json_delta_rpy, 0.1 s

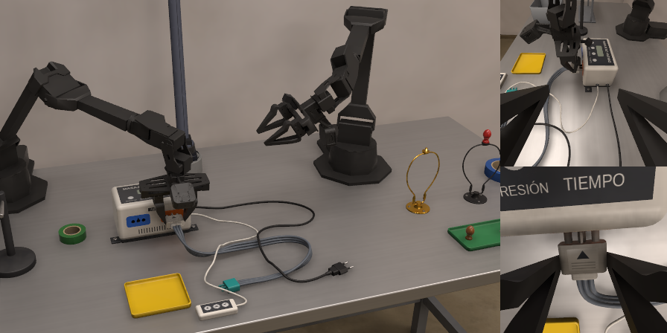R 362 -54 67, -8 -2 -100, -12 99 -1, 41. L 315 163 236, 5 -85 -53, -100 -6 0, 66. Camera 1660 -127 860, -88 17 -45, 18 98 1

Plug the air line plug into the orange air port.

{"right": {"position": {"x": -0.7, "y": -0.1, "z": 0.0}, "rotation": {"roll": 0.0, "pitch": -0.1, "yaw": -0.1}, "grip": 0.47}}
